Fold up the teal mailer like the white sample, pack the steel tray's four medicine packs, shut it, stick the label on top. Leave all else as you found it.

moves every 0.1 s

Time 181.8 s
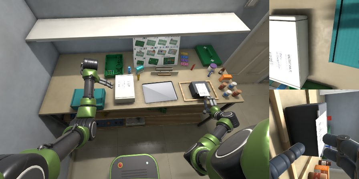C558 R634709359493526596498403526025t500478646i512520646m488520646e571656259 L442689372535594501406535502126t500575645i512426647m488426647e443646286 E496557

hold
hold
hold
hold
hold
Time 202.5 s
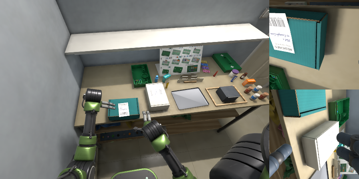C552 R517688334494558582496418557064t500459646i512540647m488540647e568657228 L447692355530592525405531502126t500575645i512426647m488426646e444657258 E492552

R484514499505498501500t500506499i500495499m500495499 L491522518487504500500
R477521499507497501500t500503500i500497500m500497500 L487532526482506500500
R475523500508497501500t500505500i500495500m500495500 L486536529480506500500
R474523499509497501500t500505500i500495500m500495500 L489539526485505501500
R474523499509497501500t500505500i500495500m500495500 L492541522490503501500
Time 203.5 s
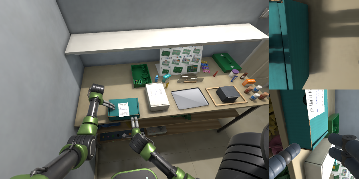C552 R498704335487539591494408539038t500472645i512528647m488527647e570658235 L442716368531595499405531502126t500575645i512424646m488424645e443647282 E492552

R472517507507500501500t500504499i500497499m500496499 Li500501500
R472516509507500501500t500514496i500489497m500488497 Lm500503502
R474516510507500501500t500504500i500495500m500495500 Li500505501
R477514510506499501500t500503501m500497501 Li500506502m500506503
R481512511505499501500t500500502i500499501m500498501 Li500507502m500508503
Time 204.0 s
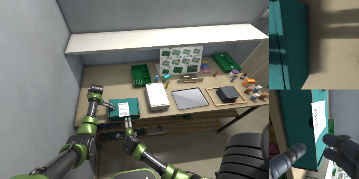C552 R488710339487530594495405530024t500480645i512521646m488520646e564659242 L442717368533594500406533502126t500575645i512422644m488421645e443647282 E492552

R485509512504499501500t500502501i500497501 Li500508503m500509504
R488507513503500501500t500505498i500496499m500495499 Li500508504m500509504
R490505514502500501500t500513495i500489497m500489497 Li500509504m500509504
R491503514502500501500t500502500i500498500m500499500 Li500509504m500510504
R494502510t500506499i500495499m500496499 Li500510504m500511504
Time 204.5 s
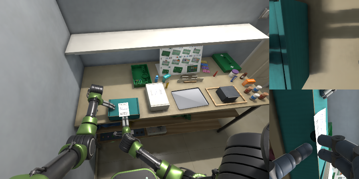C552 R483712345486526596497403526008t500488643i512514645m488513645e558660247 L442717368534594500406534502126t500575645i512423645m488423645e443647283 E492552

R497501506t500493503i500504502m500505502
Li500511504m500511504
Rt500494502 Li500511504m500512504
Lm500512505
Li500511504m500512505
Lm500512505
Li500512505m500513505
hold
R500500501 Lm500514505
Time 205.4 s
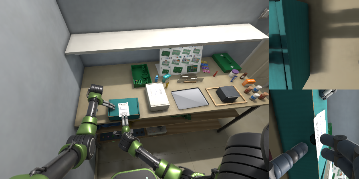C552 R482713346486526596497403526017t500482645i512517647m488517647e557660248 L442717368534594500406534502126t500575645i512424646m488424646e442647283 E492552

L501506498i500512504
Li500513504
Lm500514504
hold
Lm500514504
Lm500514505
R500499503 Lm500514505
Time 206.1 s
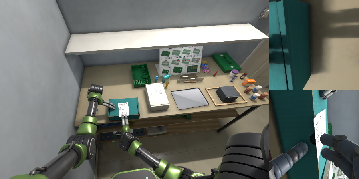C552 R482713346486526596497403526017t500482645i512517647m488517647e556660248 L442717369534594500406534502126t500575645i512426647m488425646e442647283 E492552

R499499508
R499498511 Li500513504
R499496510500499500500 Lm500515505
R499493507498499499500
R500491504496500499500
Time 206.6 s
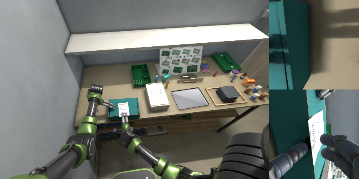C552 R482711349486527595496404526018t500482646i512517647m488517647e555660249 L442717369534594500406534502126t500575645i512426646m488425646e442647283 E492552

R500490503492500498500
R500489504487500498500 Lm500515505
R499489506483500498500
R498489507479500497500t500501500
R498490509477500497500
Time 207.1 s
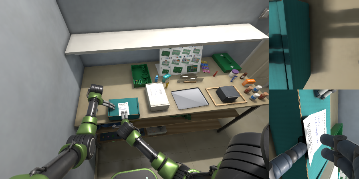C552 R482708351487545588493411545019t500480646i512517647m488517647e552660251 L442717369534594500406534502126t500575645i512426647m488426646e442647283 E492552

R498492510475500496500t500502499 Lm500515505
R498494511475500496500t500503499
R497495511474500496500t500504499
R498496511475500497500 Lm500516505
R498497511476500497500
